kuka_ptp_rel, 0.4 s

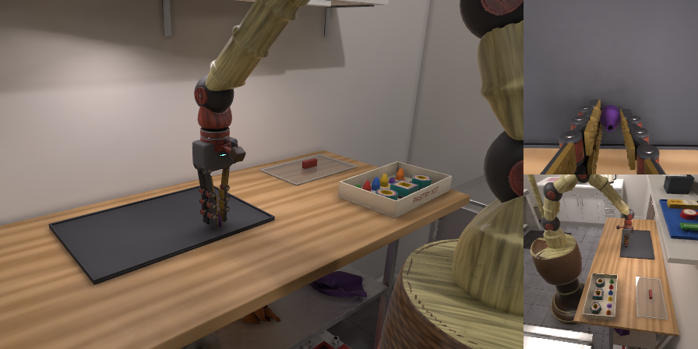R joints 10 19 33 85 0 42 10, 610 -106 37, 0 0 -100, -34 -94 0, 22. Torso joints 249. Base. Camera 136 634 446, 41 -85 -33, -90 -45 2

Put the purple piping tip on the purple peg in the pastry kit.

PTP_REL {A1 2.76, A2 -4.93, A3 -2.12, A4 1.99, A5 0.02, A6 5.06, A7 -2.77}
GRIP(12.4)
